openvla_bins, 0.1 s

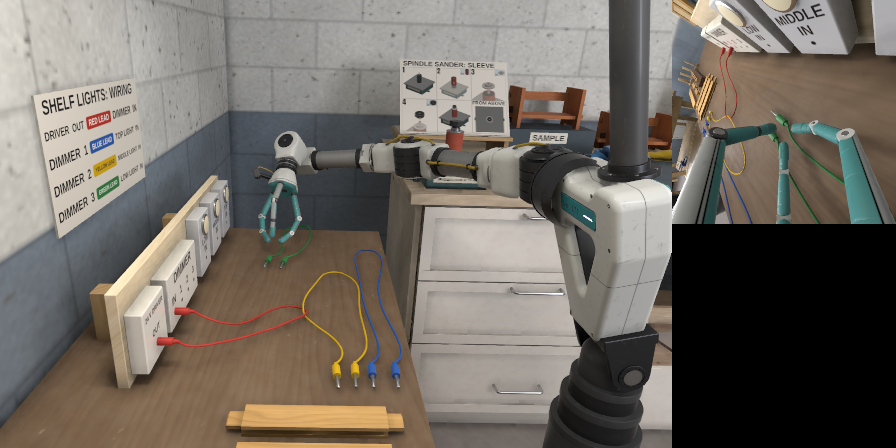R -163 34 1280, -11 88 -46, 7 47 88, 26, tips 0 -20 199, 16 10 199, -17 10 200. Base. Camera 529, 3 -94 -35

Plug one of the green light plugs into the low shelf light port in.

127 131 124 128 127 128 38 128 128 128 128 128 128 128 128 128 128 128 128
